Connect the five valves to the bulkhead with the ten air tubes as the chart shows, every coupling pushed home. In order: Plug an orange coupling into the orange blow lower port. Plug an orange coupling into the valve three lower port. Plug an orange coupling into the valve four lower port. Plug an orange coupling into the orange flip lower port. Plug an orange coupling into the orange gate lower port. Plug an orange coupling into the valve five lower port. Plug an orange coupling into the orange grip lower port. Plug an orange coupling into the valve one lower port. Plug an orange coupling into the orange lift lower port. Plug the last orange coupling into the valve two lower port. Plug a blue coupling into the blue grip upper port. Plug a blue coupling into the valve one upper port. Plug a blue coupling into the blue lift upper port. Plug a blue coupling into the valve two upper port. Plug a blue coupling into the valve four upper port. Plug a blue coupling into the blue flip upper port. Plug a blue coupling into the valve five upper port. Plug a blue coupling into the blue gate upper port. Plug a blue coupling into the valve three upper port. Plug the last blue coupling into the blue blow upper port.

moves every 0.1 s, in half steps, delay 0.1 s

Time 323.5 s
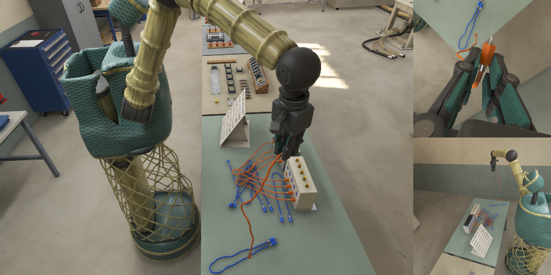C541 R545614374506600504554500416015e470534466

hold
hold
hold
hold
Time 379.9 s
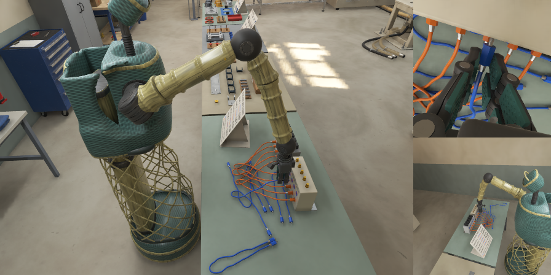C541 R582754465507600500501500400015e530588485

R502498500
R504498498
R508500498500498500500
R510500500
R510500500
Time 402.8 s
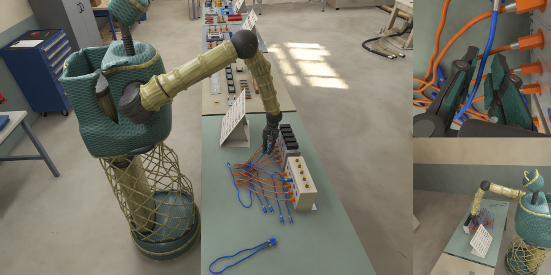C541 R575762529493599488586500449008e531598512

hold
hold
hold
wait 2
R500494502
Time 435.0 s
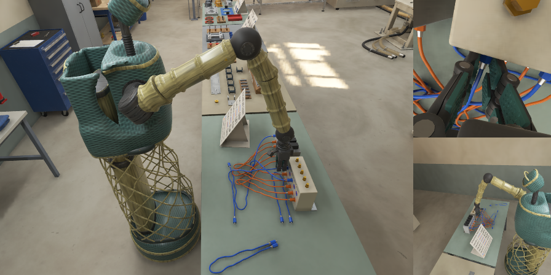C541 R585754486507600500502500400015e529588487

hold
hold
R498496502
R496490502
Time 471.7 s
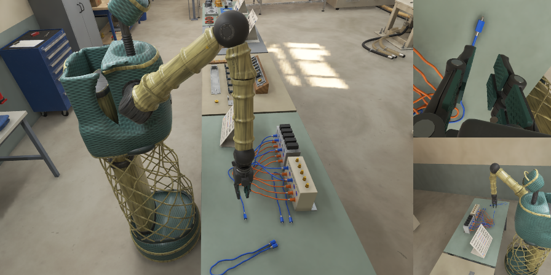C541 R527741436500600493401499487028e514567466

hold
R502510500500502500500
R504526498498504500500
R506550496498506502500
R510568493500508500500
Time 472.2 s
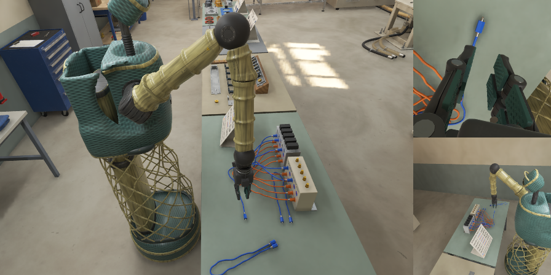C541 R528745436500600493401499489028e518573464

R514580493500508500500
R512584491500508500500
R510582495500506498500
R506574498500504498500
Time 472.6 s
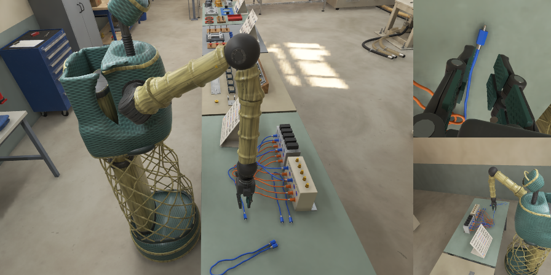C541 R531763435498600493400498495028e524588450

R502562498
R500548500
R500530502
R498516502
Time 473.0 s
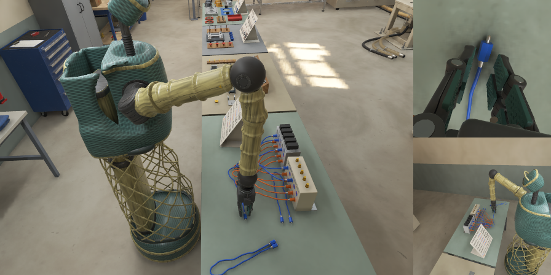C541 R532776434499600493400498496028e527599441

R500506502
R500502502500502500500
hold
hold
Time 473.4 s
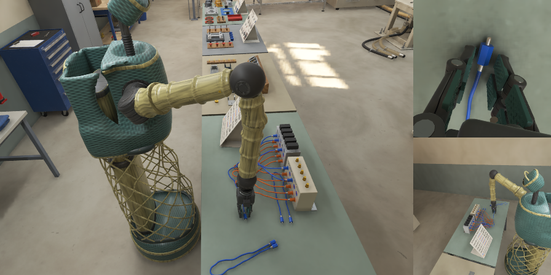C541 R532777434499600493400499497028e526600440

R498502500500500500472
hold
hold
hold
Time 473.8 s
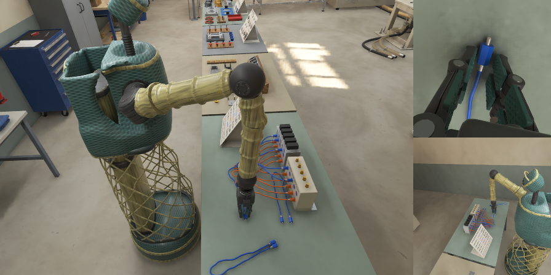C541 R532777434500600493400499497015e526600438

hold
hold
R500492500
R500482502500498500500
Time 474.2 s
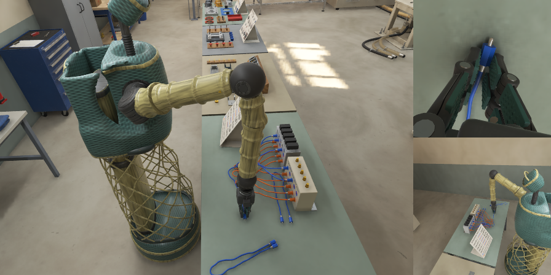C541 R532777434499600493400499497014e526599439

R502458506500492500500
R502432510500486500500
R501404516500480500500
R501386520500472500500
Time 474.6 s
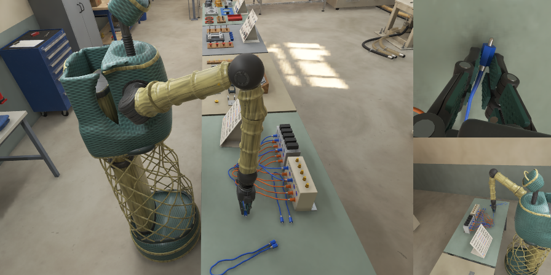C541 R532766435500600493401500489014e523586448

R503374524498466502500
R505370524498464502500e457398644
R511374529500462502500e447408636
R516388533500458502500e444424615
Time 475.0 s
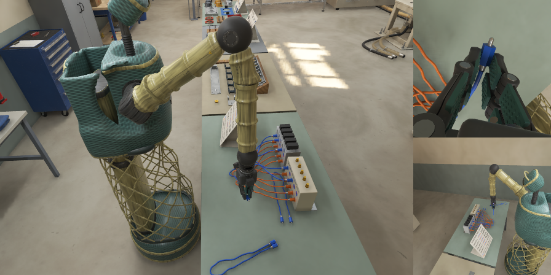C541 R533739440502600493406500465014e512563474

R532414538500452502500e455448596
R550442547500444502500e470470573
R571472560500438500500e490492550
R587494568500432500500
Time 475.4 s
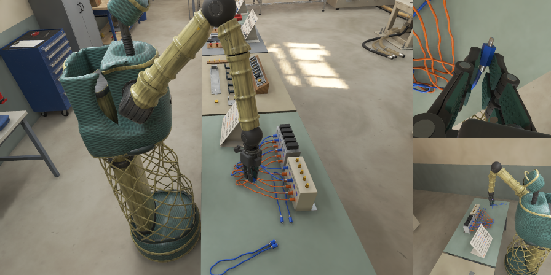C541 R541722450504600494427499432014e505556490

R591506571502430500500
R591512569502432498500
R587526564502438498500
R583544556500448498500
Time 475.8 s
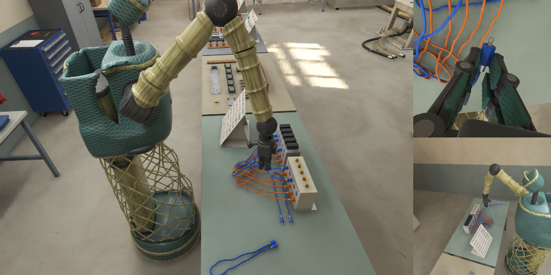C541 R560724465506600496469498405014e510561494

R576568546500460498500
R568584535502470498500
R553588525502480498500
R537584514500488498500
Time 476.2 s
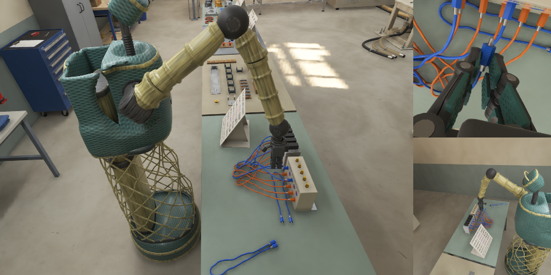C541 R576739474506600499497499400014e522577493

R524568507500494498500
R512550503e526544493
R504530500
R502514500
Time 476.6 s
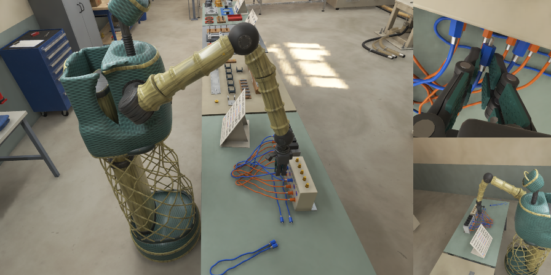C541 R581752476507600499502499400014e529587492

R500504500
hold
hold
hold
R502500500
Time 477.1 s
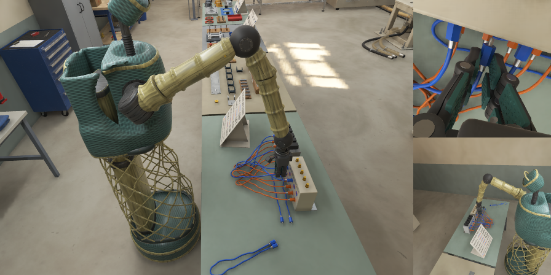C541 R581753476507600499501499400014e529587492

R506500500500498500500
R508500500
R510500500
R510500500
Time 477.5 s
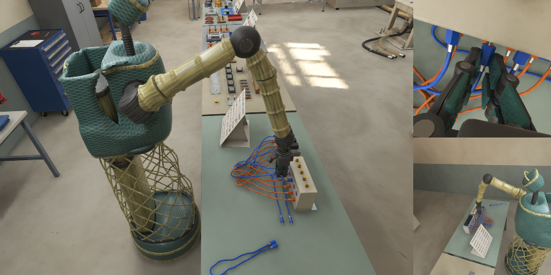C541 R583754476507600499502499400014e529588492

R510500500
R512498501
R514498501
R516500501
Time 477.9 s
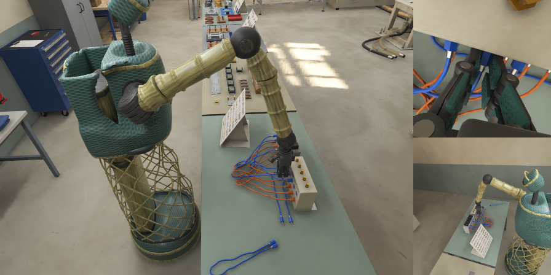C541 R584754476506600499502499400014e530589493

R516500501
R516500501
hold
hold
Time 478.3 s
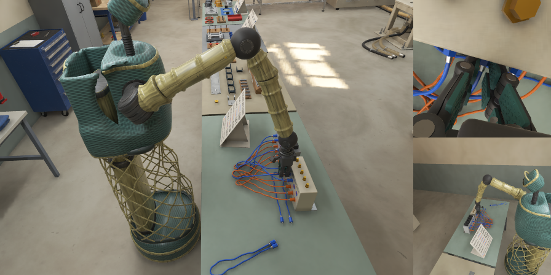C541 R586754476506600499502499400014e530590493

hold
R502500500
R498500500
R496500502
hold
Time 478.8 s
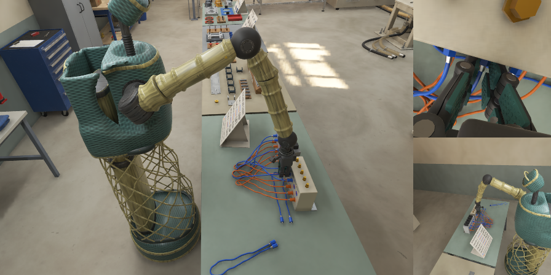C541 R586754476507600499502499400014e530589493

hold
R500498500
hold
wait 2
R498500500500500500515
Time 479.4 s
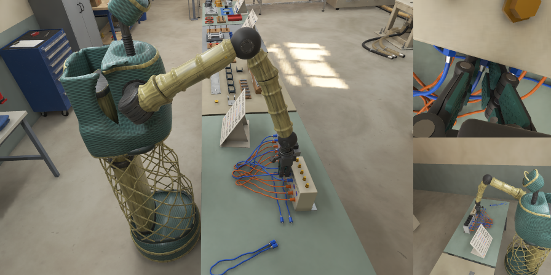C541 R586754476507600499502499400014e530589493

hold
hold
R500498502
R498496502
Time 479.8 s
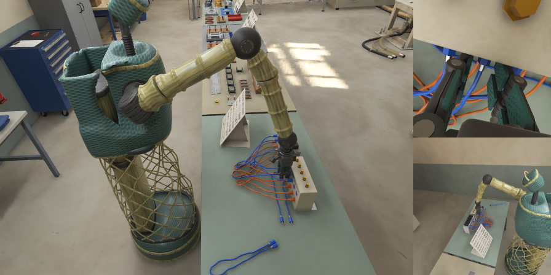C541 R585754476507600499502499400029e530589493

R496490502
R492478500500502500500
R486460495500508500500
R481444487500520500500
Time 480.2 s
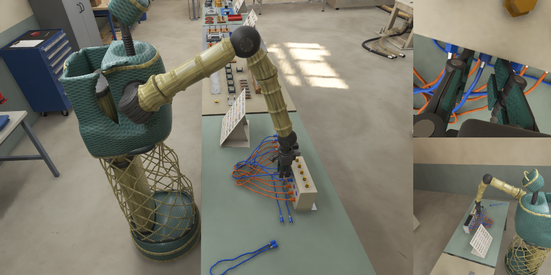C541 R584750476507600499501499400029e528585493

R475432479500534500500
R472432469500548500500
R472446455500560500500
R477466445500570500500
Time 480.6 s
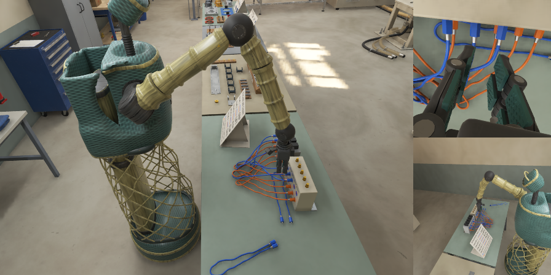C541 R579736470507600497472499404029e521575497

R481486439500572502500
R485500435500572502500e512524533
R485510431498572502500e519534527
R486516427498572502500e523538513
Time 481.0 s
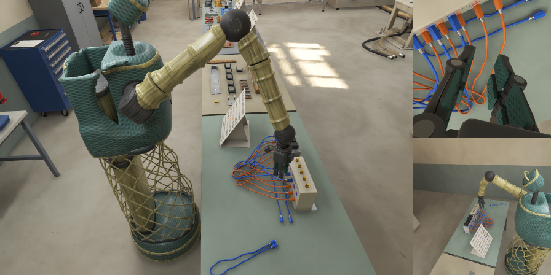C541 R575734456504600495426500433029e522578502

R484518419498572500500e526542499
R484522415498570500500e529544489
R486522419500562500500e527544483
R489518431500550500500
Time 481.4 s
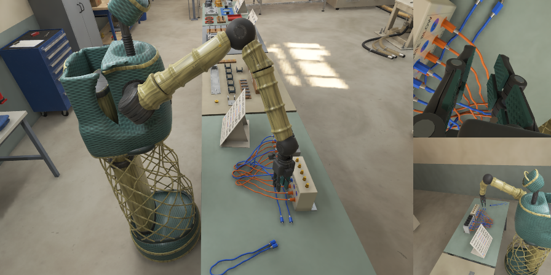C541 R572738439500600493402499480029e528587500

R492512454498534500500
R495506476498520500500
R497502490
hold
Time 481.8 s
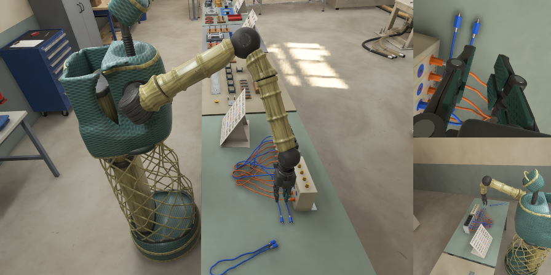C541 R571741430498600493400499503029e531591498

hold
R500500502
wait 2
R500498502
hold
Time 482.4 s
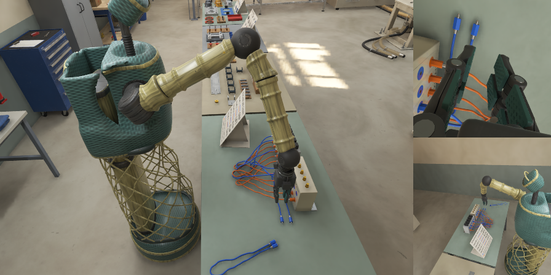C541 R571741430499600493400499503029e530591498

R500500502
R500500502
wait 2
R502508500
R504522500
R510544500
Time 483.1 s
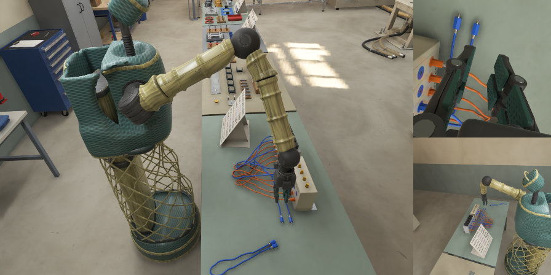C541 R571742430499600493400499502029e531593497

R514564499
R516578499500498500500
R516582499e527564479
R512580499e525566481
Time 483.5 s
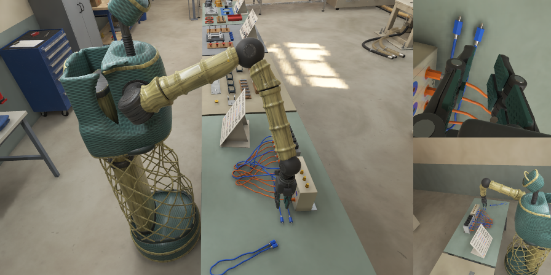C541 R574757430498600493400498502029e537605493

R508574500e521558481
R504564500e515546481
R502552500e511538483
R500534500e507524488
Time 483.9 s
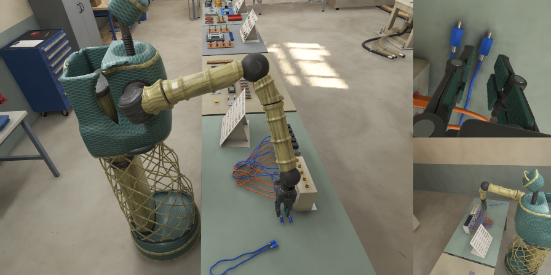C541 R576772429498600493400498502029e541617490

R500518500e504514492
R500506502
hold
hold
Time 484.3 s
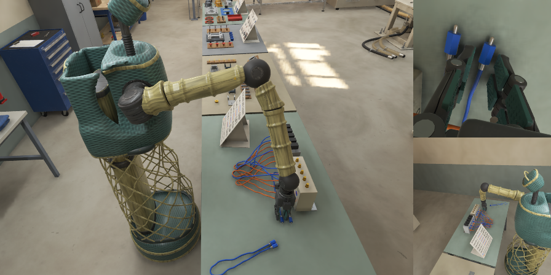C541 R576776429499600493400499502029e541619489

hold
R500500500500500500486
hold
hold
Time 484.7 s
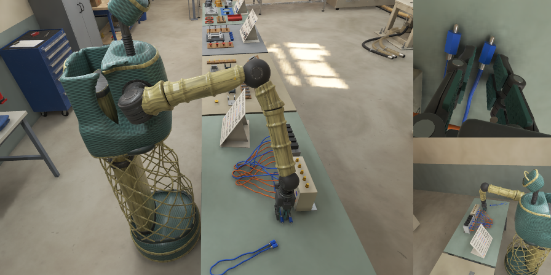C541 R576776429499600493400499502016e541619489

R498498502
hold
R500500500
R500502500
R500504500
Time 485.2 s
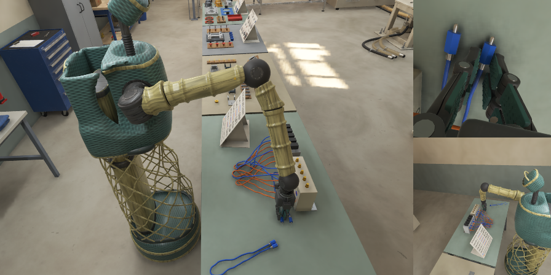C541 R576776429499600493400499502016e541619489

R500506502
R500508500
hold
R498510500
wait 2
R500502500500498500492
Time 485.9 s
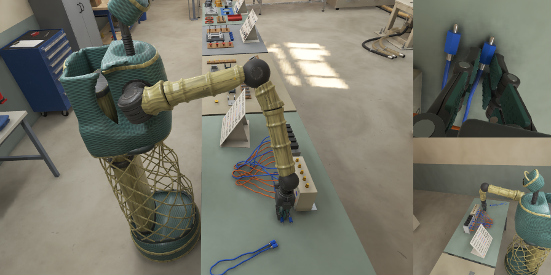C541 R576776429499600493400499502016e541619489

R500490496500496500492
R507468482502492500492
R514448465502484500494
R521430441500472500493
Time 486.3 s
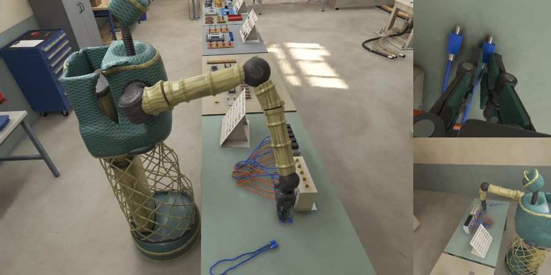C541 R577772427499600493400499497003e540614486

R498502502500500500500
hold
hold
hold
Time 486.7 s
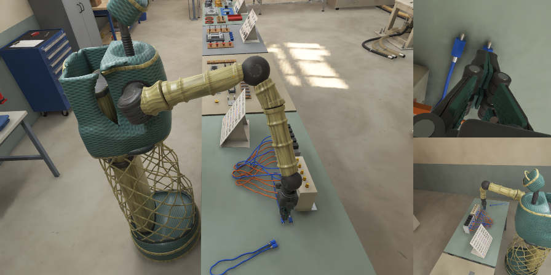C541 R578771425499600493400499494000e540614485

hold
R498500500500502500528
hold
R502500502500500500500
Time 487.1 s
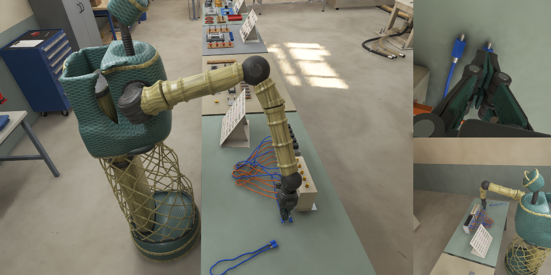C541 R577770426499600493400499495015e540614486

hold
hold
R498492500
R500484502
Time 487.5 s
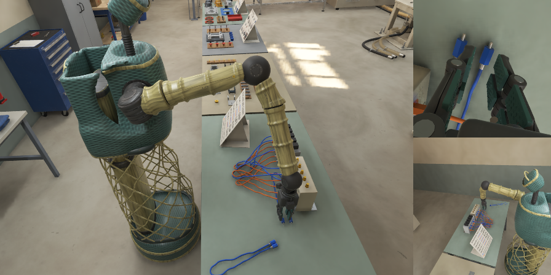C541 R577770426499600493400499495028e540614486

R500466502
R500444502e489464521
R496420504e481446529
R490404507500502500500e474434533
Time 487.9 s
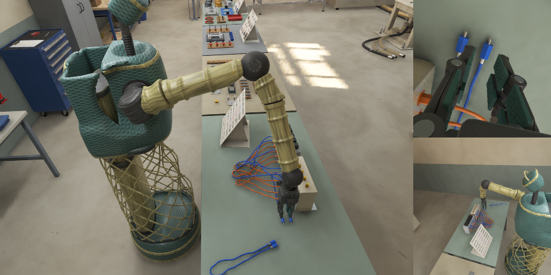C541 R578761426499600493400499495028e537605489

R481408511500506500500
R475422513500508500500
R473450515500508502500
R475474511500508502500
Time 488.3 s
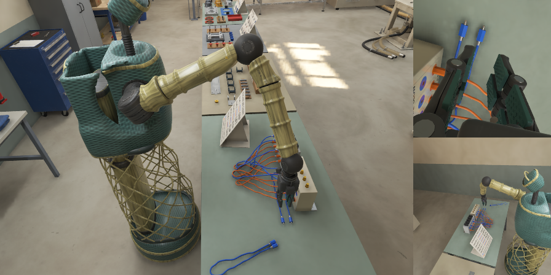C541 R573743428500600493400500499028e531592496

R486492507
R496496504
hold
hold
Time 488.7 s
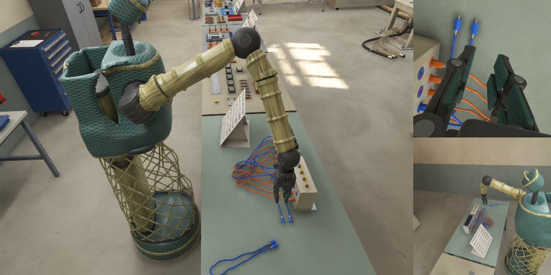C541 R571741429499600493400499502028e530591497

hold
hold
R498500500
R498500498
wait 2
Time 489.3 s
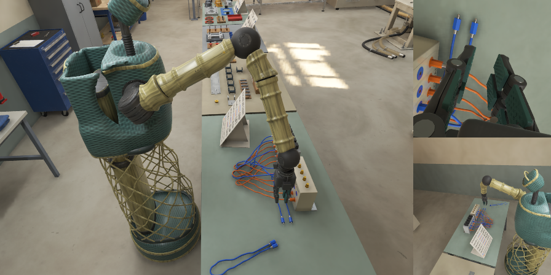C541 R570741429499600493400499502028e530591497

R502510500
R506526500
R512548499
R516568497500498500500
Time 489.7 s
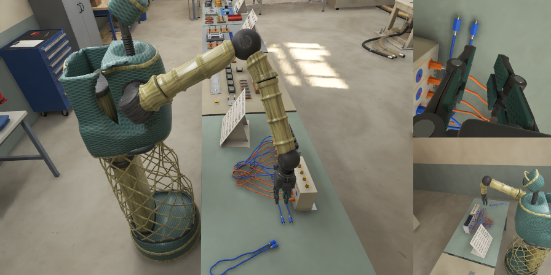C541 R571745429499600493400499502028e533595495

R518580497e529566479
R518582499
R514580499
R510572498500498498500
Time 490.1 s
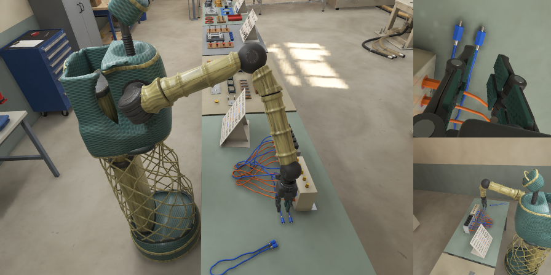C541 R575762428498600493400498501028e539609491

R504562500
R500548500
R500530502
R498516502
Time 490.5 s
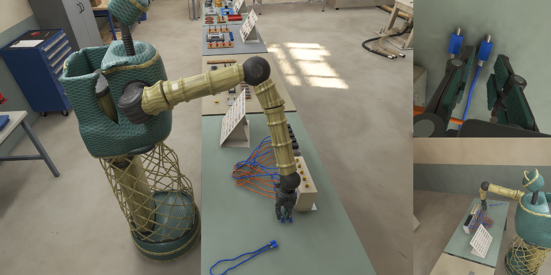C541 R577775428499600493400499500028e541618487

hold
R498500500
hold
hold
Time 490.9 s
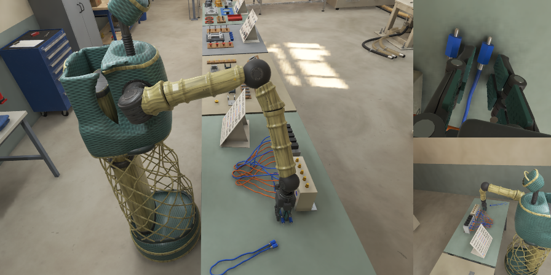C541 R576776428499600493400499500028e541618486

R500500500500500500486
hold
hold
hold
